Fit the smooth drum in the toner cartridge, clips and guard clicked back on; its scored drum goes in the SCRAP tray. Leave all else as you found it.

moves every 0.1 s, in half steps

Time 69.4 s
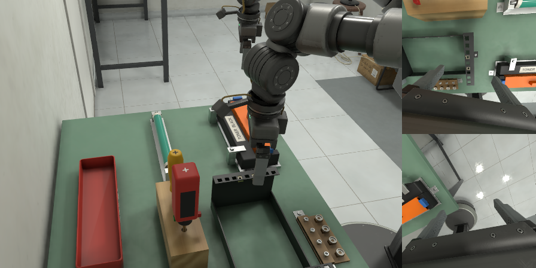C537 R541634526500600500504500600110e593550557 L535629395500600500504500600110e585546359

R500500500500500500460 L500500500500500500470
R510500491500492500460 L512500507500506500500
R523502475500482500460 L529502517500514500500
R542502456500460500460 L556504531500530500500
R558502437500438500460 L580508543500546500500
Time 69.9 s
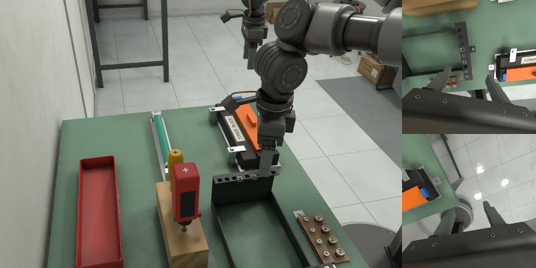C537 R546635521500600500487500599057e593549557 L542629399500600500516500599080e585545357

R571502425500416500468 L594508552500560500500
R576504420500404500500e506476482 L602510556500570500500e512480499
R578506418500396500500e503472472 L602510558500576500500e510478508
R578506418499392498500e499474465 L604510559499580498500e506480517
R578504418499392498500e494478460 L602510558501578498500e502484524
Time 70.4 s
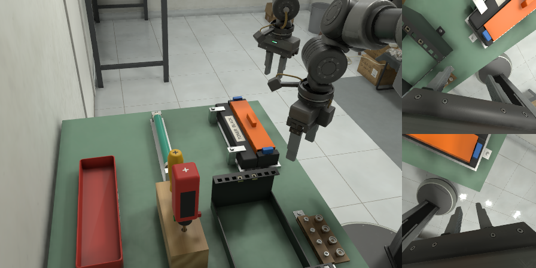C537 R564636502500600501419500559032e594544553 L565632412499600499568501573080e588541358

R578504418499394498500e492480454 L602512558501578498500
R578504418500400500500e491480449 L602512558499574498500
R578506418500406500500e489484441 L602510558500570500500
R574504421499424498500e488484437 L600508559500556500500
R571506425499446498500e489488435 L595508554502540499500
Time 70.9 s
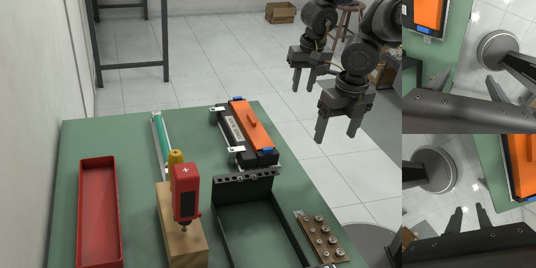C537 R582637483500600501401500489032e592539539 L589634426499600500596501527080e587537369

R560504437499470498500e492490444 L580508545501522498500
R546504453e495494456 L561508534501510498500
R526500473 L537504521
R512500489498500501500
hold
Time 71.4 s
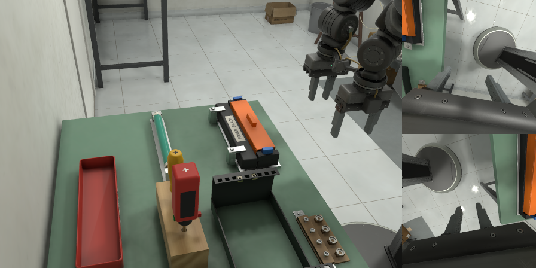C537 R590637475500600500402500480032e591538530 L599635432500600500598500520080e587535378

hold
hold
B501500500
B509500501
R500500500 B522500502
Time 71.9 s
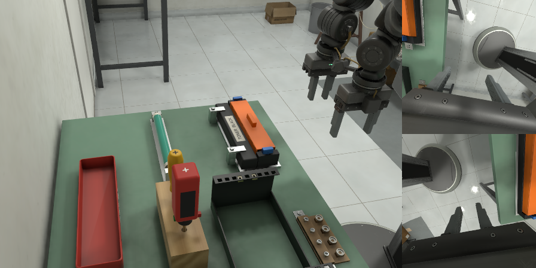C537 R589637475499600500402499480032e590538530 L598635432500600500598500520080e586535378

B537500504
B548500505
B557500507
B562500507
B563501507
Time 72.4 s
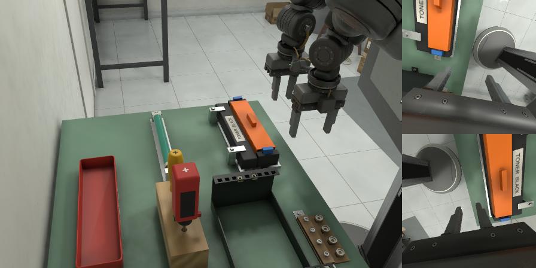C537 R560637474500600500402500478032e564538529 L570635431500600500598500522080e562535377

B559500506
B551500505
B538500503
B524500504
B511500502
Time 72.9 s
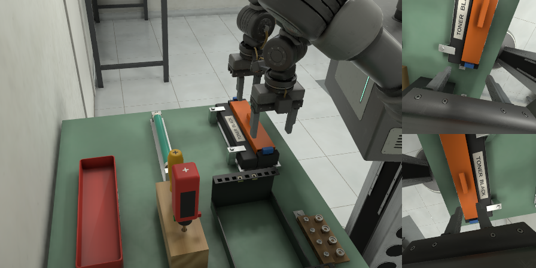C537 R539638473500600500403500476032e539538528 L549636430501600500597499524080e540535376

hold
hold
hold
hold
hold
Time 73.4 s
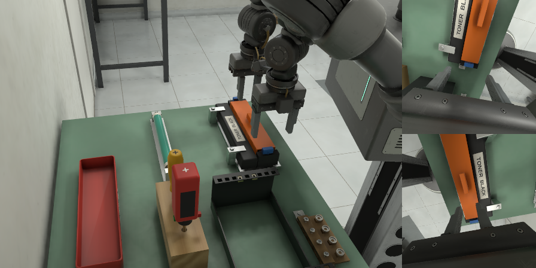C537 R539637473500600500403500476032e538538528 L550635430500600500597500524080e540535376

hold
hold
R506508484
R507518465
R511530446
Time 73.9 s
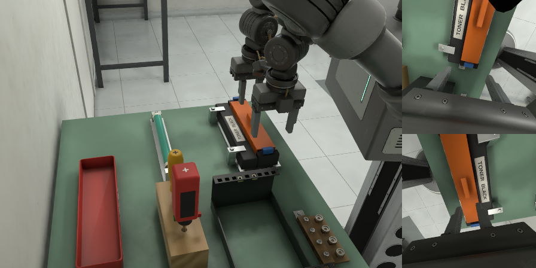C537 R540639469500600500403500476032e537539525 L550635430500600500597500524080e540535376

R511534439
R512536451
R508532469
R503530489
R501526498
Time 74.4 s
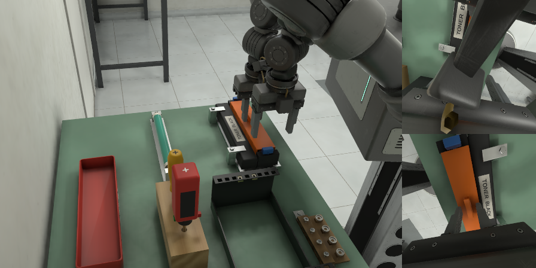C537 R542646461500600500403500476032e533545513 L550635430500600500597500524080e540535376

R500518500
hold
hold
hold
hold
R500500500500500500468
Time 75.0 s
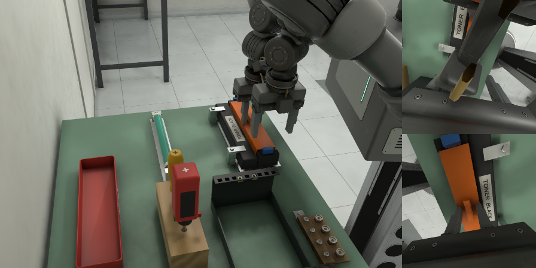C537 R542649461500600500403500476032e532546513 L550635430500600500597500524080e540535376

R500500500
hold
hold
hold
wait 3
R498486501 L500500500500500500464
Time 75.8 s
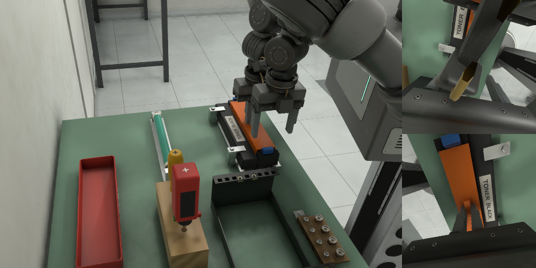C537 R542649461500600500403500476011e532547513 L550635430500600500597500524080e540535376

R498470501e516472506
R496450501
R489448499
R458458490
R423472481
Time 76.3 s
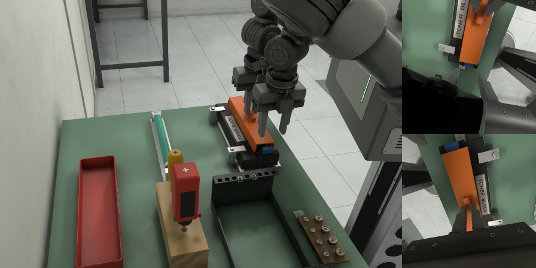C537 R539640460500600500403499476012e536540515 L550635430500600500597500524044e540535376

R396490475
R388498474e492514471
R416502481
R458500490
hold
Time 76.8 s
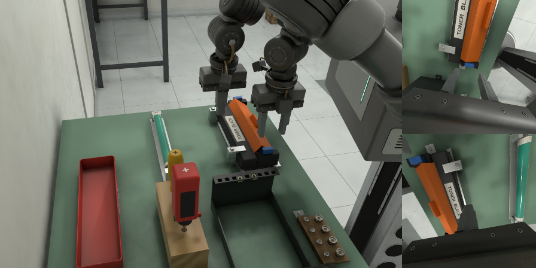C537 R519639455500600500403500476000e535542511 L550635430500600500597500524044e540535376

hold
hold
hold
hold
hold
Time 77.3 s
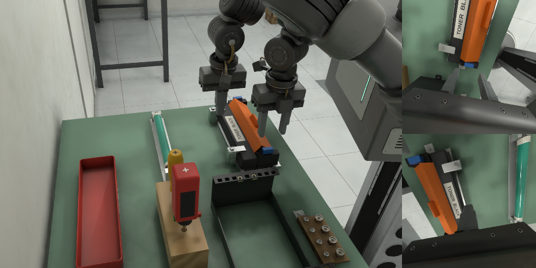C537 R519639455500600500403500476000e535542511 L550635430500600500597500524044e540535376

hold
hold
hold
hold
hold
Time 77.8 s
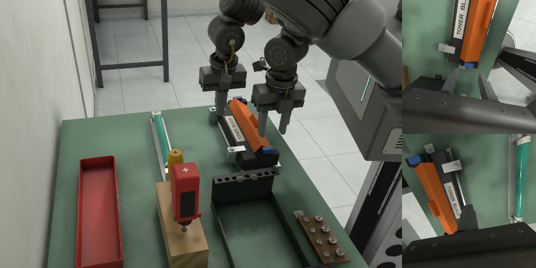C537 R519639455500600500403500476000e535542511 L550635430500600500597500524044e540535376

hold
hold
B499500500
B490500500
B475500500
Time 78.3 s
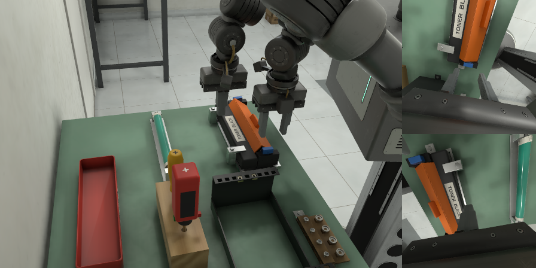C537 R521639455500600500403500476000e536542511 L551636430501600500597499524044e541535376

B460500500
B452500500
B451500499
B461500499
B476500500
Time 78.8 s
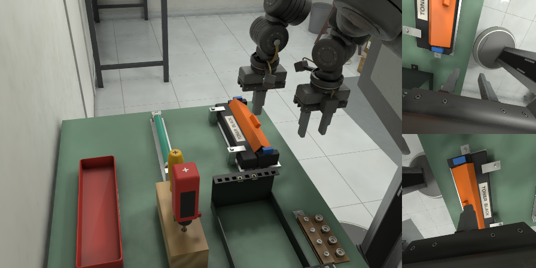C537 R545638455499600500403499476000e558542511 L575635430500600500597500524044e563535376

hold
hold
hold
hold
hold
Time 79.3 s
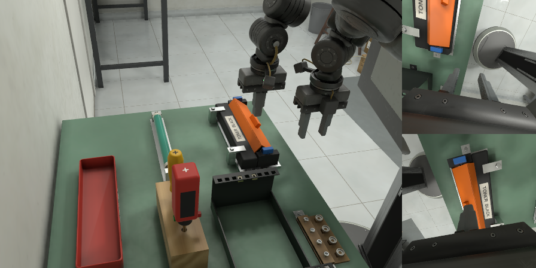C537 R544639455500600500403500476000e560542511 L575635430500600500597500524044e565535376

hold
hold
hold
R501504504498500509536
R506506507496500518500
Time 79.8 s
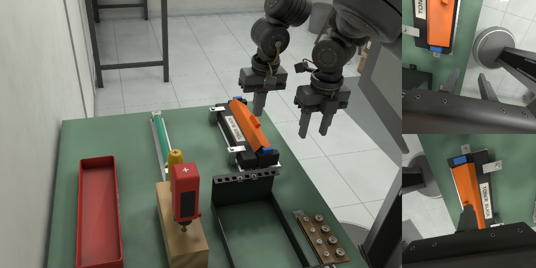C537 R545639456497600499403497476000e560542511 L575635430500600500597500524044e565535376

R507510511494500531500
R505512513493500537500
R506514515492500541500
R508514516491500544500
R511518518491500544500
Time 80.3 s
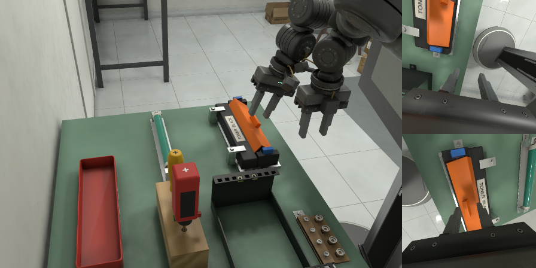C537 R546642459466594493409466478036e561540513 L575635430500600500597500524044e565535376

R511518520491500544500e509494448
R509518518493500543500e511498423
R503512512492500539500
R499512504493500529500
R492512502495500520500
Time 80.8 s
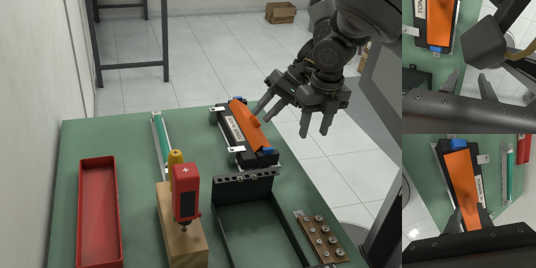C537 R547646462440579487423439481036e563541498 L575635430500600500597500524044e565535376

R488518501
R483522498
R487516497
hold
hold
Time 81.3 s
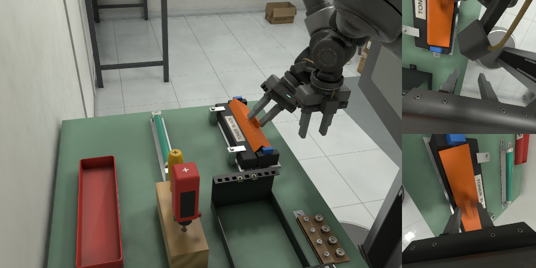C537 R545649462438577487425437481036e561545494 L575635430500600500597500524044e565535376

hold
hold
hold
R498502501500500500464
R498502501
R498502501
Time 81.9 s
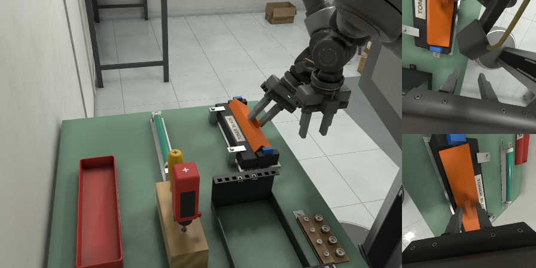C537 R544649462438577487425437481025e561546494 L575635430500600500597500524044e565535376

R500500500
R506490500
R511482503501500498500
R509480502503500489500
R502482499505500478500
